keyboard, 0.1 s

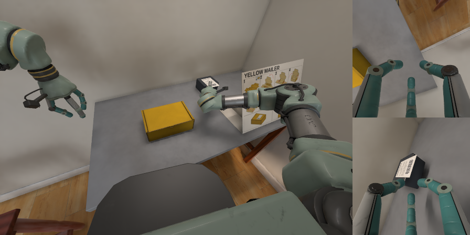R 206 421 623, 27 33 91, 0 94 -34, 33, tips 0 -24 146, 21 12 147, -21 12 147. L -393 329 338, 0 100 0, -91 0 -42, 42, tips 0 29 146, 25 -14 147, -25 -14 147. Base. Camera 506, 0 73 68, 100 0 0

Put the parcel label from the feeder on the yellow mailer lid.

R> d1
